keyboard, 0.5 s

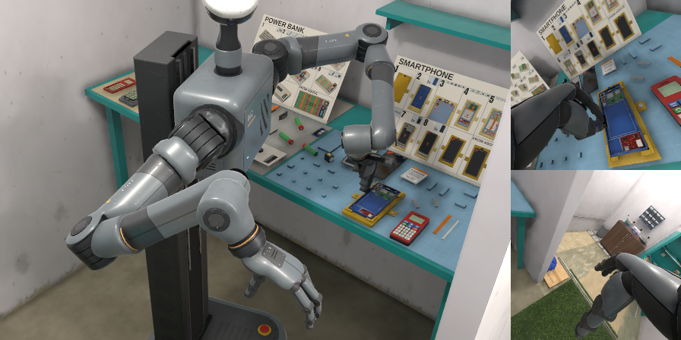R 61 773 710, -1 100 0, 95 0 -32, 96, tips 17 -13 122, 29 106 123, 6 107 125, -18 107 121. L 325 946 1308, -2 100 -2, -44 -3 -90, 0, tips 16 -39 123, 25 -59 125, 6 -45 63, -14 -42 57. Base. Camera 1026, 1 57 82, 100 -2 0

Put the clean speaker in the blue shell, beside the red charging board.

L> a18 f31 s23
